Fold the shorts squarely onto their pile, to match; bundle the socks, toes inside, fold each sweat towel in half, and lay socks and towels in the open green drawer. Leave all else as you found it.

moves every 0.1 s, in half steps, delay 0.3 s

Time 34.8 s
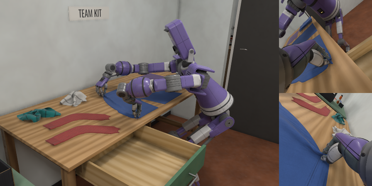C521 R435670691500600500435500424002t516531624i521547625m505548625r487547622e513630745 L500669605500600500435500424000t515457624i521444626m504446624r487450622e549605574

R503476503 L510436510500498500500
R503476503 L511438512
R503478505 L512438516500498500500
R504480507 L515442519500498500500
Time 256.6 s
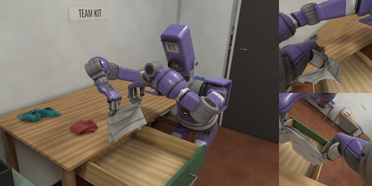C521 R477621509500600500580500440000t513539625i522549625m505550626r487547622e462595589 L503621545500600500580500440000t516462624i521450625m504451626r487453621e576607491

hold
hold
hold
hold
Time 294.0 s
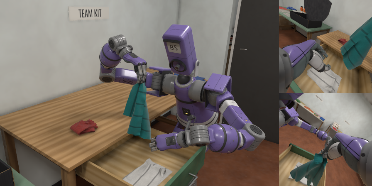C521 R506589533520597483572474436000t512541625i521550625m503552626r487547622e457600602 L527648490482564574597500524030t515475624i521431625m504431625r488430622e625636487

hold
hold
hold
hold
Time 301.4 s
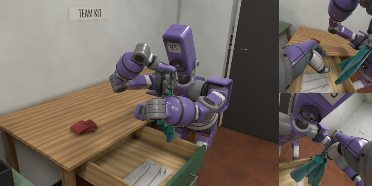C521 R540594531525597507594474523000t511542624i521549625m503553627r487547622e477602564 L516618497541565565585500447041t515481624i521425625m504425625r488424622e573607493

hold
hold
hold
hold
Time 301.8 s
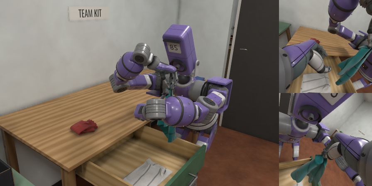C521 R540594531525597507594474523000t511542624i521549625m503553627r487547622e477602564 L516618497541565565585500447041t515481624i521425625m504425625r488424622e573607493

hold
hold
hold
hold
hold
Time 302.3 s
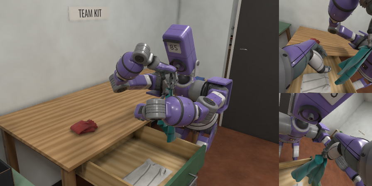C521 R540594531525597507594474523000t511542624i521549625m503553627r487547622e477602564 L516618497541565565585500447041t515481624i521425625m504425625r488424622e573607493

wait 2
L507506503503502497500t500499500i500501500m500501500r500502500
L516514507505504497500t500493499i500504499m500502499
L525524511507508494500t500498500i500502500m500502500r500502500
L532530515511510493500t500495500i500503500m500502500
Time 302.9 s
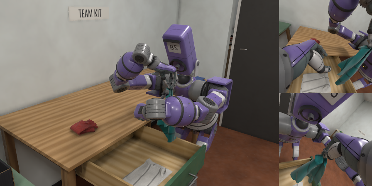C521 R540594531525597507594474523000t511542624i521549625m503553627r487547622e477602564 L517618497541564565585500447041t515481624i521425625m504425625r488424622e573608493

L534532521513510493500t501489498i500506499m500504499
L532530523511510493500t500501500i501500500m500501500
L531532526510508491500i500498501
L529532528509508494500m500498501
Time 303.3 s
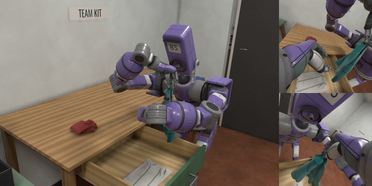C521 R540594531525597507594474523000t511542624i521549625m503553627r487547622e477602564 L522623500547558566581500442033t515476624i521428625m504427625r488427622e579615489

L530530530505504497500i500499500
L528528533e546524487
L528526534
L526524533
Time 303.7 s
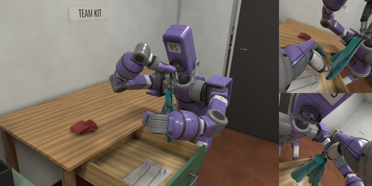C521 R540594531525597507594474523000t511542624i521549625m503553627r487547622e477602564 L530630507554551567578500437035t515478624i521428626m504428625r488427622e586623487

L520520526
L515516519
L509508510
hold
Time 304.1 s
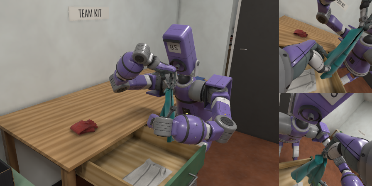C521 R540594531525597507594474523000t511542624i521549625m503553627r487547622e477602564 L535634513554551567578500437036t515478624i521428625m504427625r488427622e595628485

hold
L500500500t500498501i500502500m500503500r500503500
Lt500496501i500505500m500505500r500506500
Lt500496500m500505500
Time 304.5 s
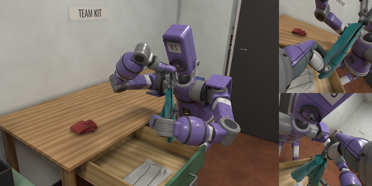C521 R540594531525597507594474523000t511542624i521549625m503553627r487547622e477602564 L536636515554551567578500437035t515478624i521428625m504428626r488427622e597629485

Lt500494500i500505500m500506500r500506500
Lt500494500i500505500m500505500r500506500
Li500505500m500506500r500506500
Lt500495500i500505500m500506500r500506500
Lt500495500i500505500m500506500r500506500
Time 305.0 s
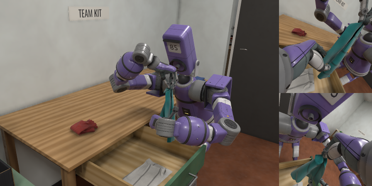C521 R540594531525597507594474523000t511542624i521549625m503553627r487547622e477602564 L536636515554551567578500437024t515473625i521434625m504434626r488434622e597629485

Lt500495500i500505500m500506500r500506500
Lt500495500i500505500m500506500r500506500
Lt500494500i500505500m500506500r500506500
Lt500494500i500505500m500505500
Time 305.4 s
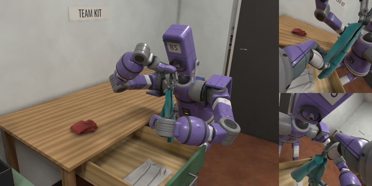C521 R540594531525597507594474523000t511542624i521549625m503553627r487547622e477602564 L536636515554551567578500437011t515466625i521440625m504442626r488442622e597629485

Lt500494500i500506500m500504500r500503499
Lt500493499i500506499m500506499r500505499
Lt500492499i500508498
Lt500490497i499507498m500504498r500503500
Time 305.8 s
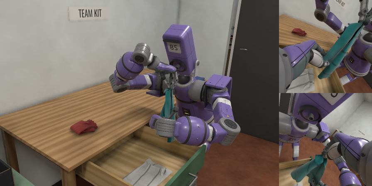C521 R540594531525597507594474523000t511542624i521549625m503553627r487547622e477602564 L536636515554551567578500437000t515461625i522446626m504448626r488449622e597629485

Lt502477491i498514495m501507496
Lt504465483i497521490m501511493
Lt505461480i497523489m501512493
Lm502511494
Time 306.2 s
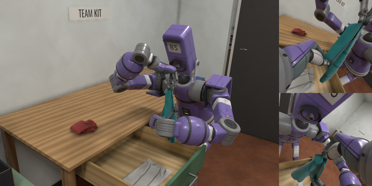C521 R540594531525597507594474523000t511542624i521549625m503553627r487547622e477602564 L536636515554551567578500437000t515461626i522448626m504450626r488453621e597629485

hold
hold
hold
hold
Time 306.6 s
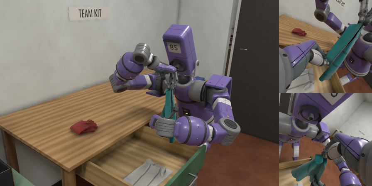C521 R540594531525597507594474523000t511542624i521549625m503553627r487547622e477602564 L536636515554551567578500437000t514459625i522447626m508450626r488453621e597629485

hold
hold
hold
hold
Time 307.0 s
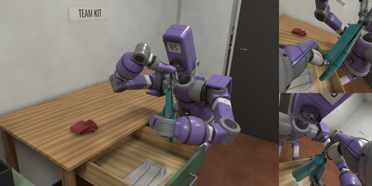C521 R540594531525597507594474523000t511542624i521549625m503553627r487547622e477602564 L536636515554551567578500437000t514459625i522448626m508450626r488453621e597629485

hold
R494502501500504500500 L491500496497500503500
R490506500499508502500 L479498490491500506500
R484510502499514504500 L466496485484500512500
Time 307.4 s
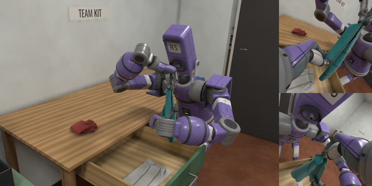C521 R540594531525597507594474523000t511542624i521549625m503553627r487547622e477602564 L536636515554551567578500437000t514459625i522448626m508450626r488453621e597629485

R482514504499518504500e474502529 L457494483481500515500
R479516505499520504500 L455494482479498517500e468468503
R479518505499520506500 L455494484477498518500
R480518503501520506500 L459492483477498518500
